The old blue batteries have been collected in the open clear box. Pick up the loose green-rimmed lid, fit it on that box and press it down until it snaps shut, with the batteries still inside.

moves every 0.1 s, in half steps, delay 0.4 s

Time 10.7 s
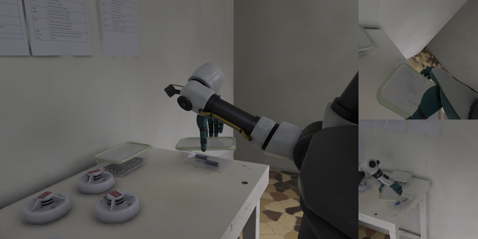C513 R516563453500600498525503597096t515482619i521616618m504617618r487616617l472609598e566546381

R505500535502536499500
R504506527502530499500
R504512518500522500500
R502514510501514502500
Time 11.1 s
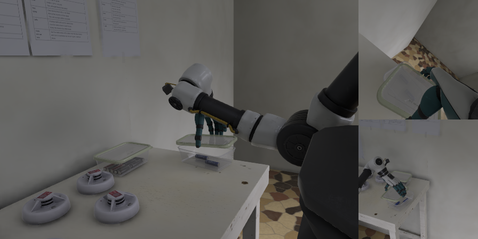C513 R517563461499600497551503586096t515482619i521616618m504617618r487616617l472609598e560540388

R503512503
Rt498517504m501499500r500494502
R501498497
hold
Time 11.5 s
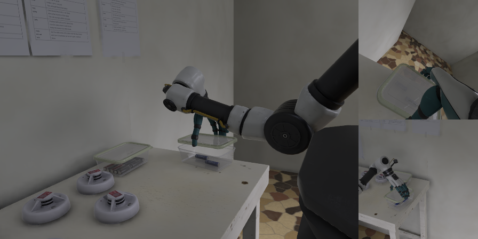C513 R518566466499600498565503576096t515482619i521616618m504617618r487616617l472609598e556537391

hold
R495504504498500501500
R491510509496500502500
R493512508
R498508501
